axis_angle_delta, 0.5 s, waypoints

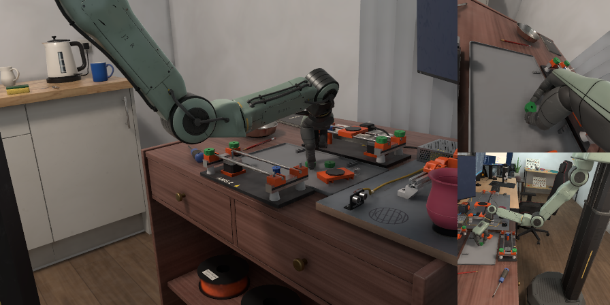R 697 33 23, 0 0 -100, 66 75 0, 13, tips 19 33 148, 21 76 150, 8 53 81, -13 49 72. Base. Camera -92 -809 412, 50 81 -30, 84 -54 -6

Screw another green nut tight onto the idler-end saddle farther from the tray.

position: -1.1 -0.6 4.9; rotation: 0.00 -0.07 -1.00 1.5; gripper: 0.0; thumb: 0.1 1.2 -0.3; index: 0.1 -1.1 -0.3; middle: 0.0 0.1 -0.5; ring: 0.0 0.2 -0.5
base: 0.0 0.0 0.0
